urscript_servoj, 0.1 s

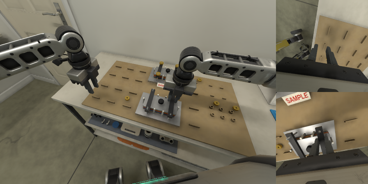R joints 69 58 -79 120 77 -89 89, 370 -220 84, 0 0 -100, -47 -88 0, 19. L joints 82 35 -82 97 84 -94 -56, 456 130 133, 0 0 -100, 88 -47 0, 28. Torso joints 366. Base. Head -10 50. Camera 116 -13 474, 63 -11 -77, -17 -99 0
servoj([1.2011, 1.0100, -1.3783, 2.0988, 1.3409, -1.5604, 1.5573]) # right
rq_move(211) # right
servoj([1.4268, 0.6024, -1.4367, 1.6982, 1.4605, -1.6416, -0.9709]) # left
rq_move(190) # left
set_torso([0.366])
set_base([0.000, 0.000, 0.0000])
set_head([-0.1689, 0.8711])

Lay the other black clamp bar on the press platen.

servoj([1.1926, 1.0084, -1.3822, 2.0949, 1.3315, -1.5531, 1.5562]) # right
rq_move(255) # right
